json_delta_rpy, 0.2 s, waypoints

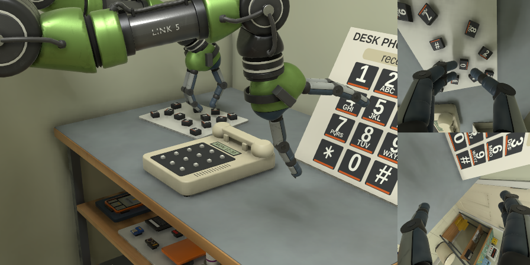R 534 -300 1011, 72 -12 -68, 67 -12 73, 126, tips 0 -75 146, 12 74 147, -12 74 147. L 578 271 890, 0 -4 -100, 100 1 0, 24, tips 0 21 145, 12 -20 147, -12 -20 147. Base. Camera 23 -1002 1339, 36 86 -35, 92 -40 -3

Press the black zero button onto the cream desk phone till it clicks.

{"right": {"position": {"x": 0.8, "y": 0.9, "z": 0.1}, "rotation": {"roll": -0.2, "pitch": -0.6, "yaw": -0.2}, "thumb": {"thumb_x": 0.0, "thumb_y": 0.1, "thumb_z": 0.0}, "index": {"index_x": 0.0, "index_y": -0.1, "index_z": 0.0}, "middle": {"middle_x": 0.0, "middle_y": -0.1, "middle_z": 0.1}}, "left": {"position": {"x": -0.4, "y": -1.0, "z": -22.3}, "rotation": {"roll": 0.2, "pitch": -0.4, "yaw": -0.3}, "thumb": {"thumb_x": 0.0, "thumb_y": 0.1, "thumb_z": 0.0}, "index": {"index_x": 0.0, "index_y": -0.1, "index_z": 0.1}, "middle": {"middle_x": 0.0, "middle_y": -0.1, "middle_z": 0.1}}, "base": {"forward": 0.0, "left": -0.6, "turn_left": 0.0}}
